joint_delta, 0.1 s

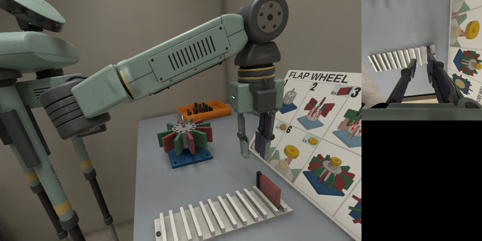R joints 78 107 -79 70 -77 106 -85, 666 -390 144, -1 2 -100, 98 -17 -1, 25. Torso joints 618. Base. Camera 464 -685 349, 16 93 -34, 97 -22 -14

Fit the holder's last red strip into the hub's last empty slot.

R465472472433454469361500 B500500500
